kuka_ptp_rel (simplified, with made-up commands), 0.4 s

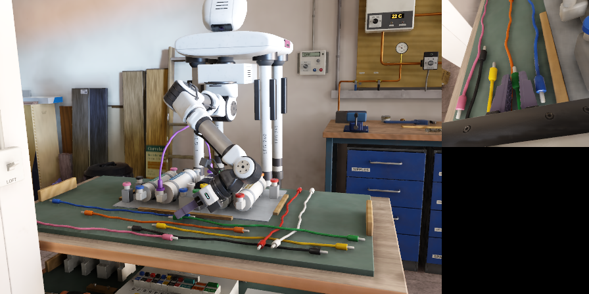R joints 7 104 -127 81 -101 104 157, 809 68 43, 20 -81 -55, -98 -13 -16, 13. Torso joints 671. Base. Camera 1785 527 429, -93 -32 -18, -32 95 -2

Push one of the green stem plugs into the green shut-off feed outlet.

PTP_REL {A1 9.56, A2 6.11, A3 8.40, A4 12.05, A5 3.87, A6 -7.45, A7 -6.86}
GRIP(0.0)
